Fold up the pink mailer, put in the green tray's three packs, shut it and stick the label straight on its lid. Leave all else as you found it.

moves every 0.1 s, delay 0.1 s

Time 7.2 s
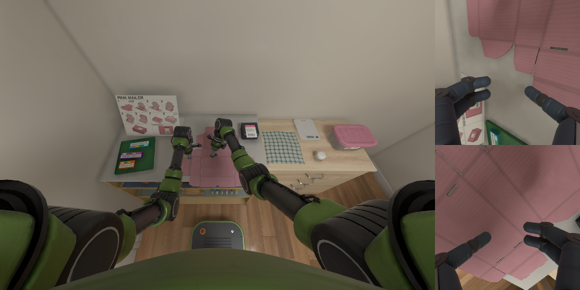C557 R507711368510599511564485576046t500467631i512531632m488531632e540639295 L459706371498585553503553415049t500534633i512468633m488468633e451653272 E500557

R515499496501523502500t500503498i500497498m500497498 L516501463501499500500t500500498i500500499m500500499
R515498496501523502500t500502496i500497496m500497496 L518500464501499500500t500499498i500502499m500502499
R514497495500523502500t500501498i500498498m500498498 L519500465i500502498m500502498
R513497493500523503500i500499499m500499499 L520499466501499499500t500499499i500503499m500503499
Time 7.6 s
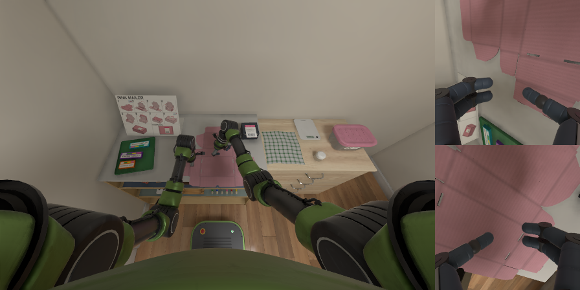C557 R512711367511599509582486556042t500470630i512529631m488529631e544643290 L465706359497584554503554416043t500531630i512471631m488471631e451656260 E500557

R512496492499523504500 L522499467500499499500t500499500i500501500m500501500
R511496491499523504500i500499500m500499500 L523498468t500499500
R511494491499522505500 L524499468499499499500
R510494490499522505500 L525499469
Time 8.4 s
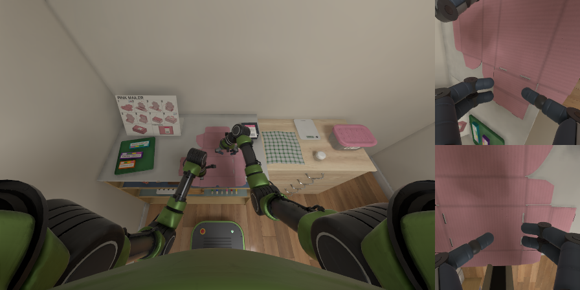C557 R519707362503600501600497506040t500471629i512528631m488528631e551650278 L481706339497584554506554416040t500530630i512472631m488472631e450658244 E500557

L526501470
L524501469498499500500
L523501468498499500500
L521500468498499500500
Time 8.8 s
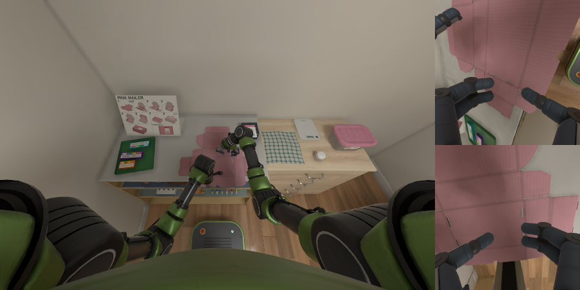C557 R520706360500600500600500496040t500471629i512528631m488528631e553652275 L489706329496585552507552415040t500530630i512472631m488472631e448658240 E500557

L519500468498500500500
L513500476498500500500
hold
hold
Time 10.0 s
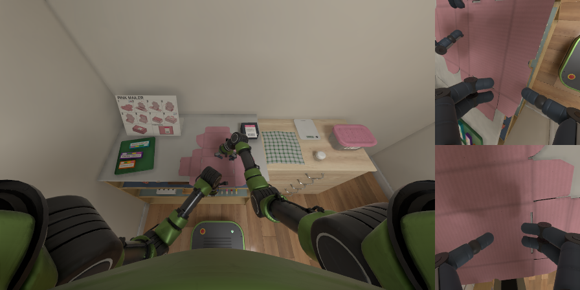C557 R517723360504600500600496496040t500471629i512528631m488528631e551651276 L495716319494585552510553416040t500530630i512472631m488472631e444658236 E500557

R499525499 L499521498
R500518499500500500500
R500511499
R501509498
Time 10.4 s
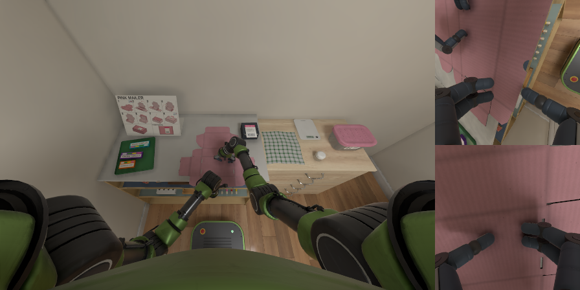C557 R516731361503600500600497497038t500473628i512528631m488528631e550650279 L494723319492584554512554417040t500530630i512472631m488472631e444658236 E500557

Rt500497503
hold
Rt500496504
hold
Rt500495505 L500505500
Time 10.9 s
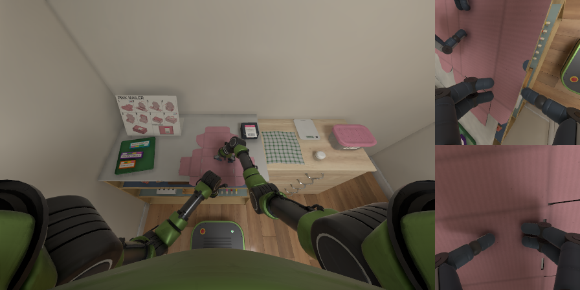C557 R516731361503600500600497497038t500473627i512528631m488528631e550650280 L494723319492584554512554417040t500530630i512472631m488472631e444658236 E500557

L500515499
Rt500494506m500499500 L500524499
R503508498t500493506 L500528499
L500525502
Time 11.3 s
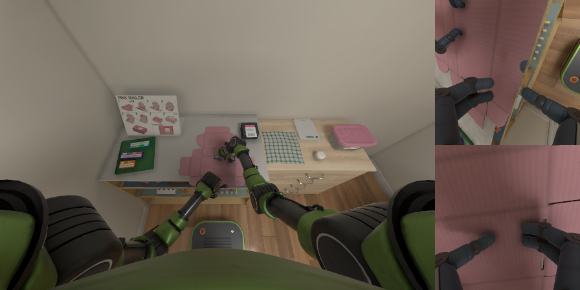C557 R516731361502600500600498497037t500474628i512528631m488528631e550650280 L494727319492584554512554417040t500530630i512472631m488472631e444658237 E500557

Rt500492506 L500516508
L500508515
Rt500492505 L500501521
Rt500491505 L500493519501500500500
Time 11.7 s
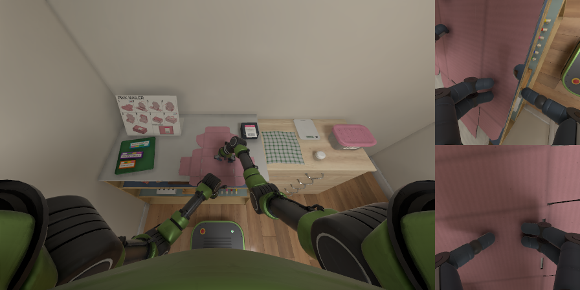C557 R516731361502600501600498497038t500473629i512528631m488528631e550650280 L494734321492584554512555417040t500530630i512472631m488472631e446658239 E500557

L500483513504500500500
Rt500491505 L500473507508500501500
Rt500491505 L501467505513500502500
Rt500491505 L501465509516500502500
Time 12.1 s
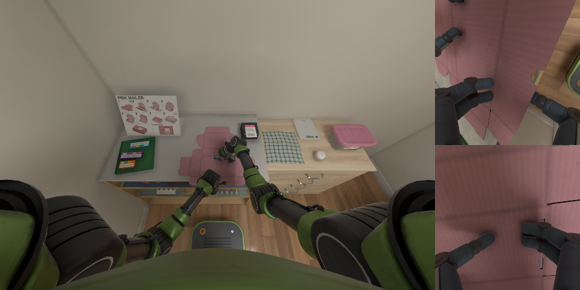C557 R516731361502600500600498497039t500472629i512528631m488528631e550650280 L494729326492582557511558419042t500531630i512472631m488472631e446658240 E500557

Rt500490505 L501466514517500502500t500497499
L501470520514500502500t500495499
L501475526t500493498
L501484534500500500500
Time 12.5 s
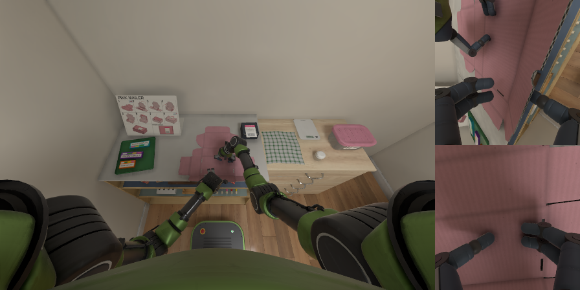C557 R517731362502600501600498497039t500472629i512528631m488528631e551650280 L494718330490570571510572431044t500534631i512472631m488472631e444658237 E500557

Rt500490505 L501493541490500498500t500492498
L501503545484500497500t500492497
Rt500490505 L500512546482500497500t500492497
L500520542485499498500
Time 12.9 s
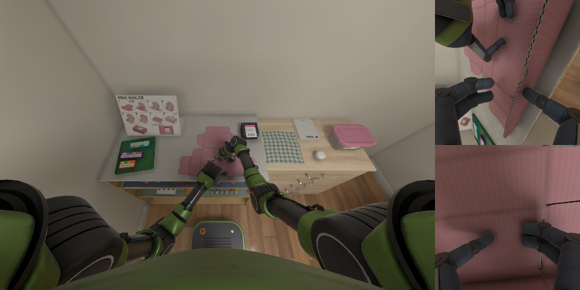C557 R517731362502600501600498496040t500471629i512528631m488528631e551650280 L494715341491574567510567427042t500531630i512472631m488472631e450658245 E500557

L500525535489499498500t500494499
L499517519493499499500t500497500
Rt500491505 L500500500496500499500
L500488482498500499500t500503504
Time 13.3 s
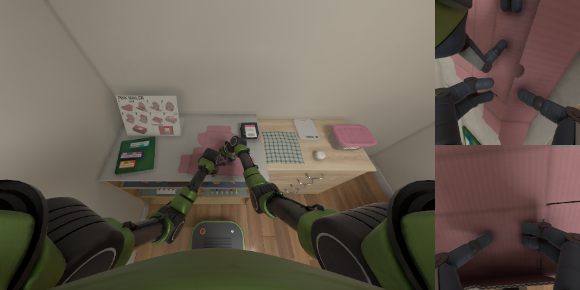C557 R517731362502600501600498496041t500470630i512528631m488528631e550650281 L494721351492583555511555417034t500523625i512472631m488472631e457656259 E500557

L500483468t500504505
Rt500493505 L500479461t500505504
L500472462t500504503
L499473471501500501500t500503501
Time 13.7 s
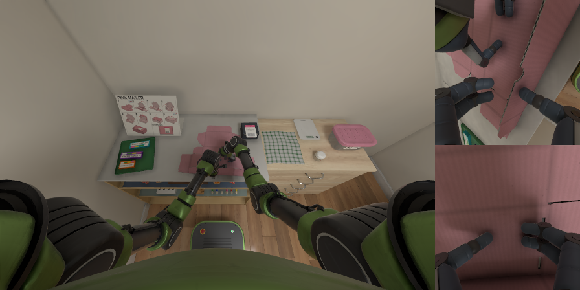C557 R516731362501600501600499496042t500469630i512528631m488528631e550650280 L494716343493584553512554416037t500526630i512472631m488472631e454657252 E500557

Rt500494504 L499482484t500502500
Lt500501499
L500498499
Rt500495504
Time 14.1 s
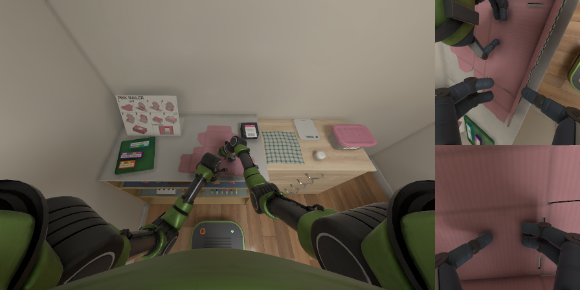C557 R516730362501600501600499496041t500469630i512528631m488528631e551650280 L494709336493584554511555417040t500529631i512472631m488472631e451658247 E500557

Rt500495503
L498500500499497499500
Rt500496503 L490500502496485493500
L480499505492471487500
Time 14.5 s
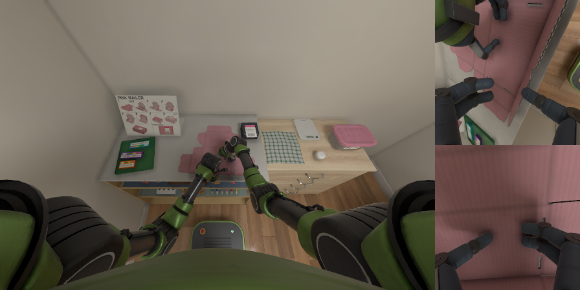C557 R516731362501600501600499496041t500469630i512528631m488528631e550650280 L494709336492584554512554417040t500529630i512472631m488472631e451658247 E500557

L474497506489461482500
L472495506487457481500
Rt500496503 L472494504486455481500
Rt500497503 L472494502486455482500
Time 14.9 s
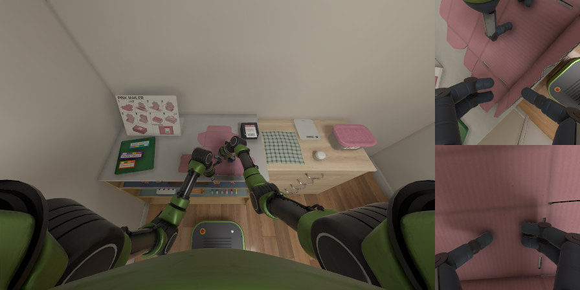C557 R516731362501600501600499496041t500470630i512528631m488528631e551650280 L487708337489591540551540424040t500529630i512472631m488472631e451658248 E500557

L473495499487454484500
L474496497489453486500
L476499495490452490500
L478503493492451493500
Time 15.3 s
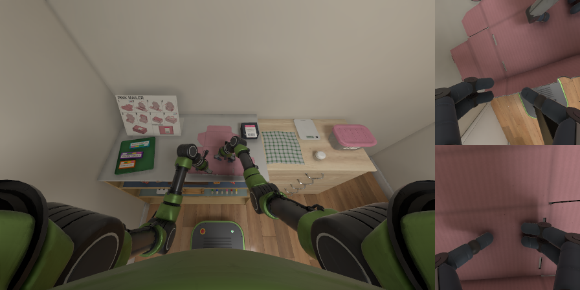C557 R516731362502600501600498496041t500470629i512528631m488528631e551650280 L477707337492598520590516459040t500529630i512472631m488472631e450658248 E500557

Rt500497504 L480506492494450495500
L482508491496450496500
L484508491498450496500
L487507492499450495500
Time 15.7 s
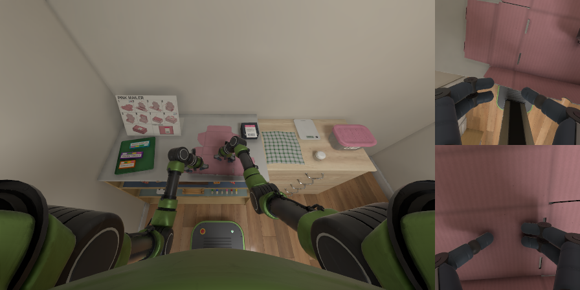C557 R516731362502600501600498496040t500470630i512528631m488528631e551650280 L470708334492599507599507514040t500529630i512472631m488472631e449658242 E500557

L490504494501450492500
L492502495503453490500
L495501497503467492500
Rt500497503
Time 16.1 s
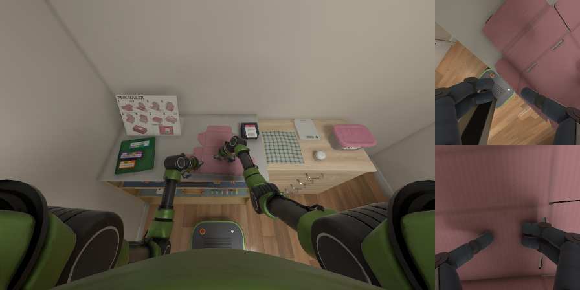C557 R516731362502600501600498496040t500471630i512528631m488528631e551650280 L466710332497600503575500566040t500529630i512472631m488472631e448658233 E500557

hold
hold
L501500500500500500500
Rt500498503
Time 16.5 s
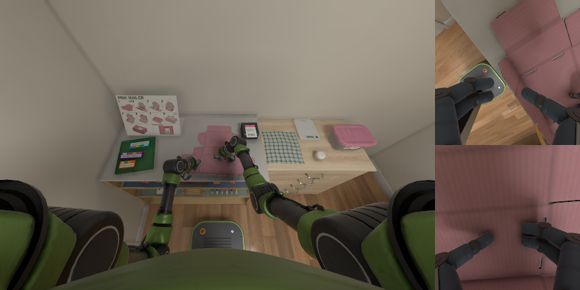C557 R516731362502600501600498496040t500471629i512528631m488528631e551650280 L466710332501600505564496577040t500529630i512472631m488472631e448657230 E500557

L500508499504500500500
L498522497511500500500
L498536499513500500500
L498546506510499500500
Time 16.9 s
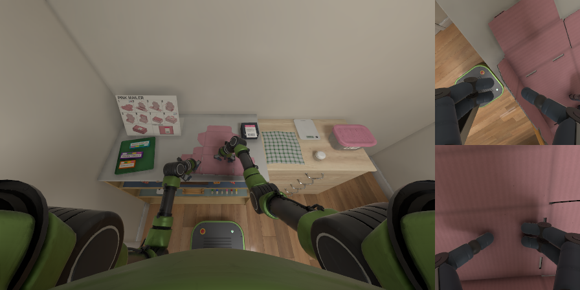C557 R516731362502600501600498496040t500471629i512528631m488528631e551650280 L465714331501599511564491576040t500529630i512472631m488472631e448657227 E500557

L501539518505503500500
L503522528502510502500
L506505532501517503500
L510496529501521504500
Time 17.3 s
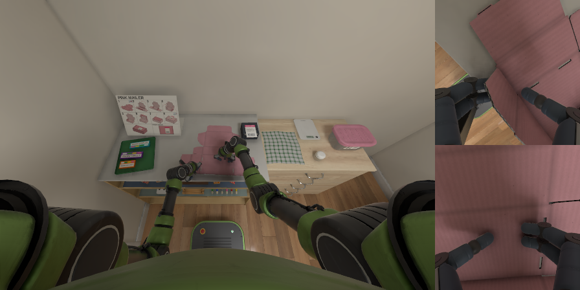C557 R516731362502600501600498496040t500471629i512528631m488528631e551650280 L465726338501598517569487572040t500529630i512472631m488472631e448657229 E500557

L513493523500522504500
Rt500498504 L515493518500523504500
L517494514500523504500i500501499
L518496510500523504500
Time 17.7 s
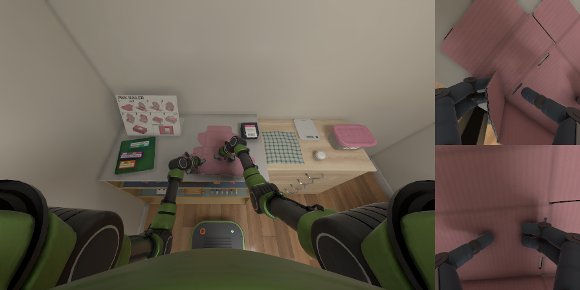C557 R516731362502600501600498496040t500471630i512528631m488528631e551650280 L469724345501598517585490552041t500529630i512471631m488472631e449658240 E500557

L520496507500522503500
L520497505500522503500
L521498503500522504500
Rt500497503 L521499501500522504500
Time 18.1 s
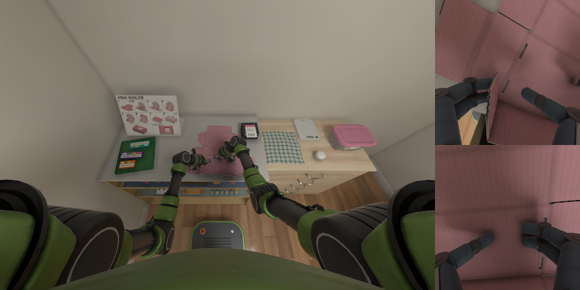C557 R516731362502600501600498496039t500471630i512528631m488528631e551650280 L476723348501598518596494528041t500529630i512472630m488472631e449658248 E500557

L523499498500522504500m500501499
L525500496500522504500
L528502492500522504500
L531503487500522504500m500502499
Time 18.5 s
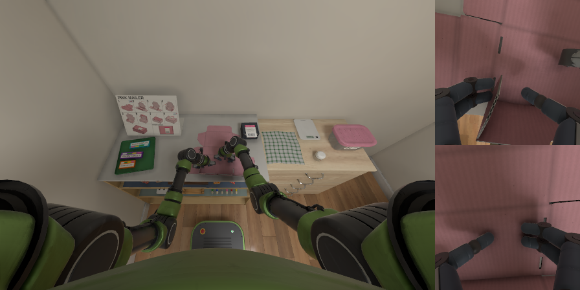C557 R516731362502600501600498496040t500471630i512528631m488528631e551650280 L483723347501598518600499502041t500529630i512472630m488471631e450658252 E500557

L530503483500519503500
L524501481500514502500m500502499
L509491486500506500500
L490474496499497499500m500502500
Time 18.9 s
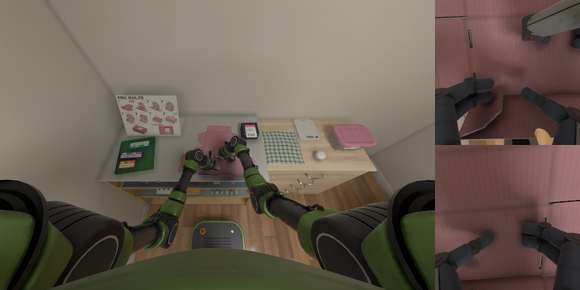C557 R516731362502600501600498496040t500471630i512528631m488528631e551650280 L492723342501598518598503481041t500529630i512472630m488471630e452657253 E500557

L477461514496492499500m500502500
L474457532489491499500
L473464547485493499500
L469475555485494497500m500499500
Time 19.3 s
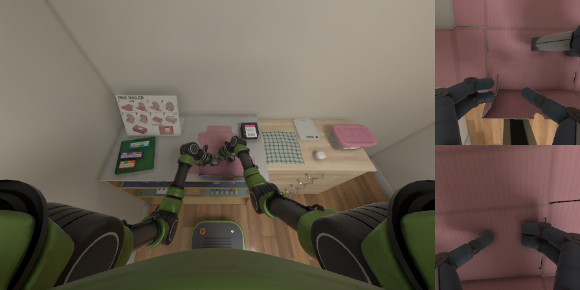C557 R516731362502600501600498496040t500471630i512528631m488528631e551650280 L486712347501599512599500488040t500529630i512472630m488473630e452657256 E500557

L463488556489495495500
Rt500498503 L458498554494495493500
L457509550498496491500
L459520547501497491500
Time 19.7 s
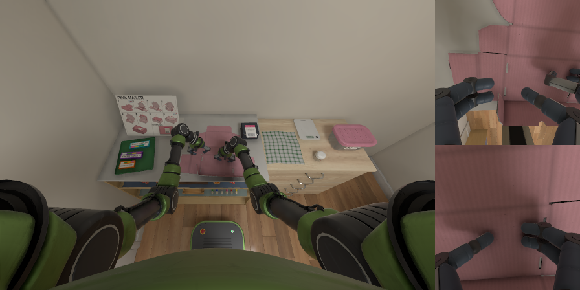C557 R516731361502600501600498496040t500471630i512528631m488528631e551650279 L473708365507600499600493495040t500529630i512472630m488472630e450651278 E500557

L468533540503498492500
L479544531504499494500
L489547520504499496500
L495533510
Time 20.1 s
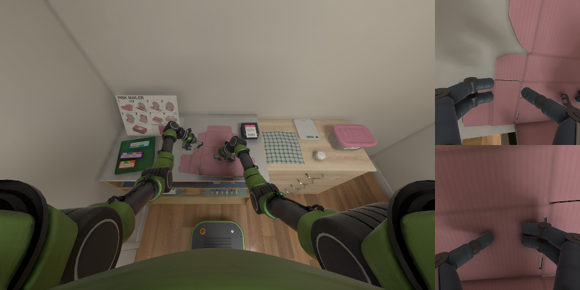C557 R516731361502600501600498496040t500471629i512528631m488528631e551650279 L463719379517599502599483496040t500529630i512472630m488472630e445642295 E500557

L498517503
hold
hold
hold
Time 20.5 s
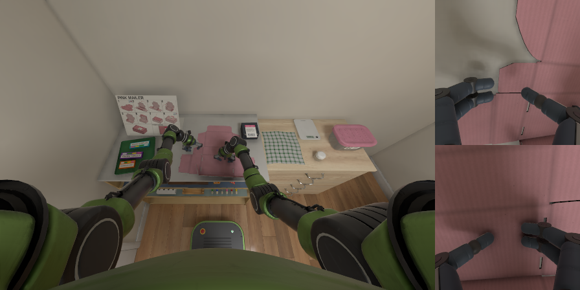C557 R516731361502600501600498496040t500471629i512528631m488528631e551650279 L462725381518598504598482497040t500529630i512472630m488472630e443636301 E500557

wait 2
L502499499
hold
Rt500497503 L502499499
hold
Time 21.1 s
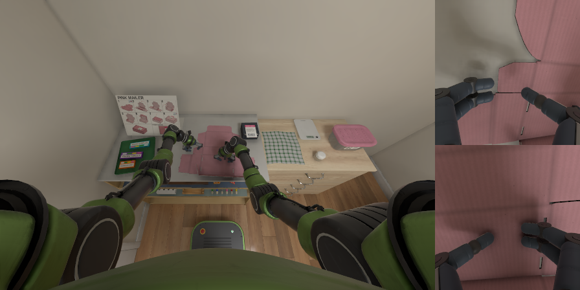C557 R516731361502600501600498496040t500471629i512528631m488528631e551650279 L463725380518598504598482497040t500529630i512472630m488472630e443637301 E500557

hold
R503509495 L501499499
Re499504500 Le500506498
Re499510498 Le501513495
Re500516497 Le501521493
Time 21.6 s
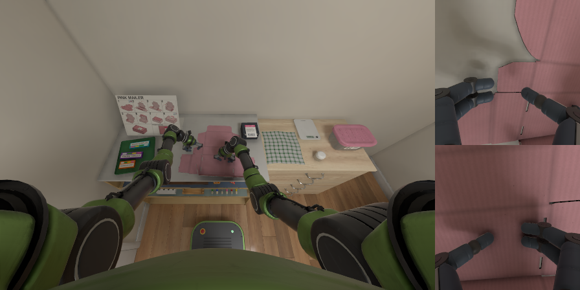C557 R516730361502600501600498496040t500471629i512528631m488528631e551649279 L463725380518598504598482497040t500529630i512472630m488472630e443637301 E500557

Re500519496 Le501523492
R503510495e500518497 Le501522493
Re499513498 L501500500
hold
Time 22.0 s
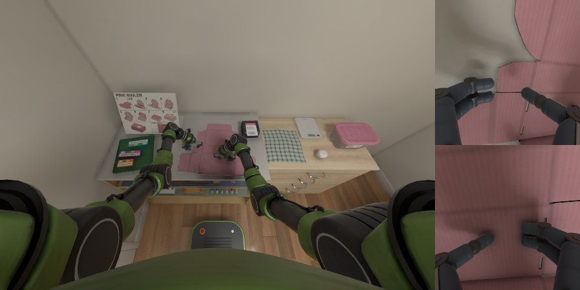C557 R516725361502600501600498496040t500471629i512528631m488528631e551650278 L463719380518598504598482497040t500529630i512472630m488472630e443639297 E500557

hold
hold
Rt500497504 L500512500500501498500
L500521499500501496500
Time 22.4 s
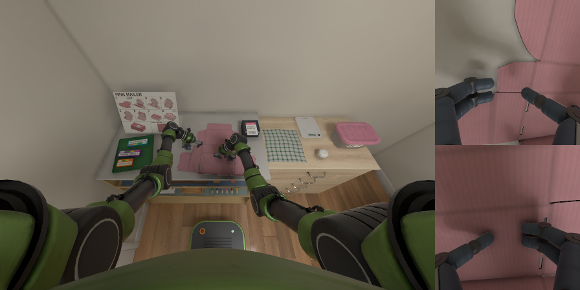C557 R516724361502600501600498496040t500471629i512528631m488528631e551651277 L463719380518598504598482496040t500529630i512472630m488472630e443640297 E500557

R502510495 L503520499
L508511499
L510503499
L511502498i500500501m500499502
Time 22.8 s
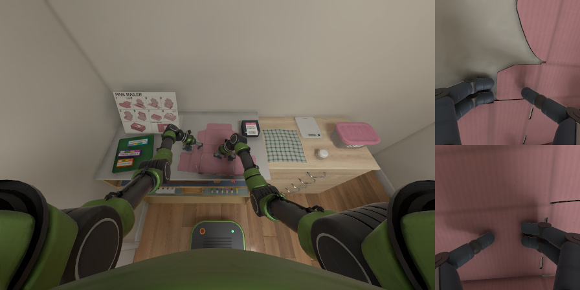C557 R516724361502600501600498496039t500472629i512528631m488528631e551651277 L464724380521598504598479496040t500529630i512472630m488472629e443636301 E500557

Rt500495504 L508502498500500499500
L506501498
L505497498500500497500m500501502
Rt500494504 L504491498500500494500
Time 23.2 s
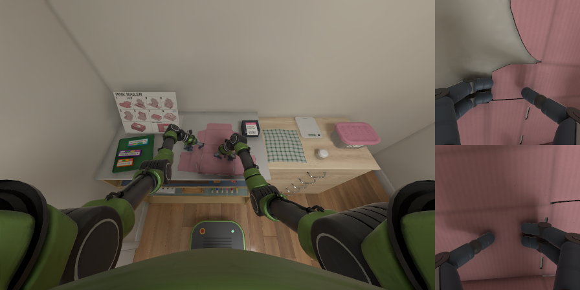C557 R516724362502600501600498496038t500472629i512528631m488528631e551651278 L466723381521598504598479496042t500529630i512471631m488470630e444637301 E500557

L505484498499501488500
L505477498499501483500m500504500
Rt500493504 L508473498499501481500i500505498m500505499
L510472498500500482500i500506498m500507499
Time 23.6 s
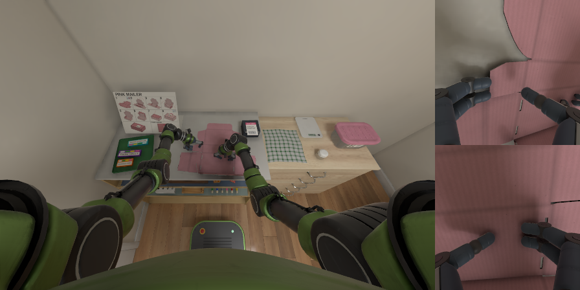C557 R516724361502600501600498496038t500473629i512528631m488528631e551651277 L466718380534594503594466495045t500529630i512468632m488467632e442637301 E500557

Rt500492504 L515474498500500485500i500506498
L519478497500501488500m500508498
Rt500491504 L524484497499501491500i500501500m500509498
L528491497i500499500m500508499
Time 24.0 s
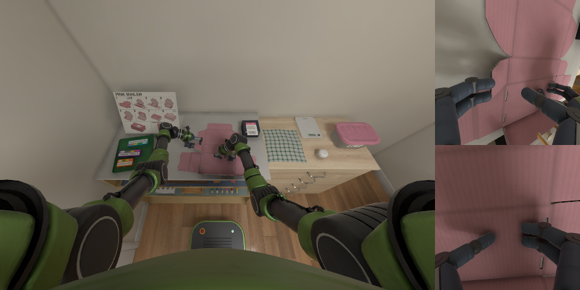C557 R517724361502600501600498496038t500473629i512528631m488528631e551651278 L471709380549587503587451494040t500529630i512474630m488471630e440637300 E500557

Rt500491505 L535499497499500499500i500497501m500506501
Rt500491505 L542506496500499504500m500503502
L548515496500499511500i500494503m500498504
Rt500491505 L549521496501499516500i500498501m500493506
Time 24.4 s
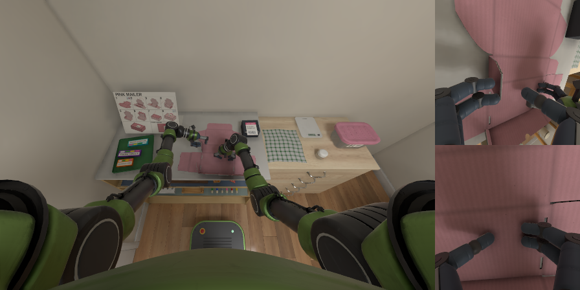C557 R516724362502600501600498496039t500472629i512528631m488528631e551651278 L481708379548588502588452495036t500529630i512473630m488480628e444639299 E500557

L545526497501499518500m500494503
Rt500491505 L535528497501499516500m500495502
Rt500491505 L511509499501500507500i500501500m500496501
Rt500491505 L484483501501500499500m500497500
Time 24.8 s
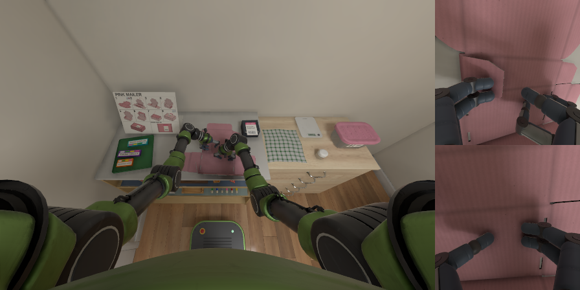C557 R516724361502600501600498496040t500471629i512528631m488528631e551651277 L494717378530595503595470495040t500529630i512471631m488473632e452640297 E500557

Rt500491505 L462469502501500497500
L451468501500500501500
L450473499500499509500m500500499
L452476495500499515500m500501499
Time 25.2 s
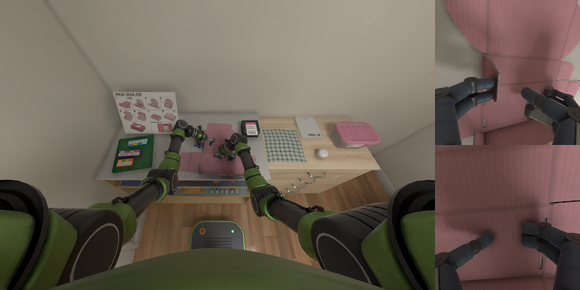C557 R516724361502600501600498496039t500471629i512528631m488528631e551651277 L483708379531595504595469495041t500529630i512472631m488471632e449642294 E500557

Rt500490505 L452485485499499514500
L450495475498500510500
L447503468497500506500
Rt500490505 L446507466
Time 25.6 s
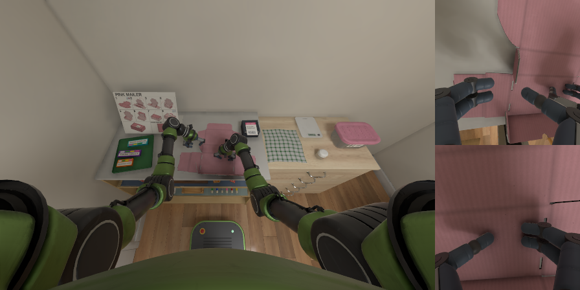C557 R516724361502600501600498496040t500471629i512528631m488528631e551651277 L466704374517598503598483496041t500529630i512472631m488471631e445646288 E500557

L447513466497500502500
L451520467
L459532470498500499500
L468540474499500498500
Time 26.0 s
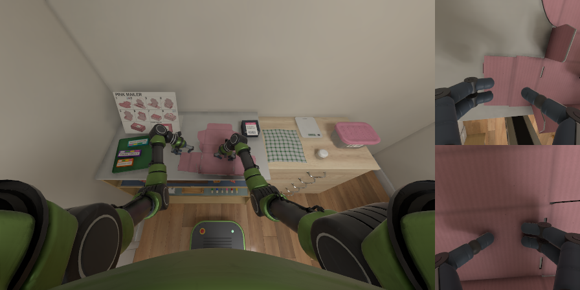C557 R516724361502600501600498496040t500471629i512528631m488528631e551651278 L449708363515599501599485497041t500529630i512472631m488471631e441650279 E500557

L480533482
hold
hold
hold
